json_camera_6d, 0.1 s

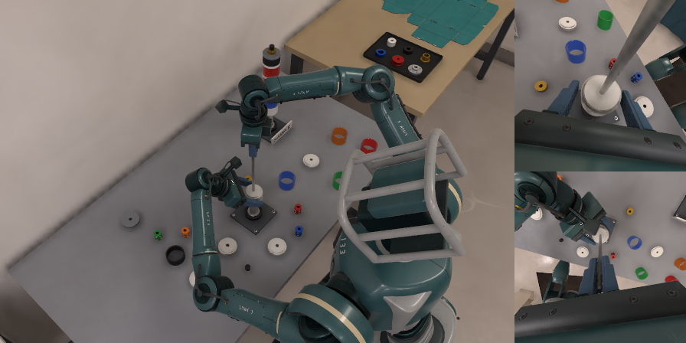R -10 -56 1201, 0 61 79, 14 -78 61, 8. L -10 67 1363, 70 20 68, 34 74 -58, 67. Base. Camera 1239, 0 -61 -79
{"right": {"position": [-0.010, -0.056, 1.201], "rotation": [-0.990, -0.113, 0.082, 0.140, -0.782, 0.607], "gripper": 0.008}, "left": {"position": [-0.010, 0.067, 1.363], "rotation": [0.621, -0.638, -0.454, 0.342, 0.743, -0.575], "gripper": 0.067}, "base": [0.000, 0.000, 0.000]}

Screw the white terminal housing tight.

{"right": {"position": [-0.011, -0.056, 1.202], "rotation": [-0.810, -0.461, 0.361, 0.586, -0.642, 0.495], "gripper": 0.000}, "left": {"position": [-0.011, 0.067, 1.363], "rotation": [0.622, -0.639, -0.454, 0.344, 0.743, -0.574], "gripper": 0.067}, "base": [0.000, 0.000, 0.000]}
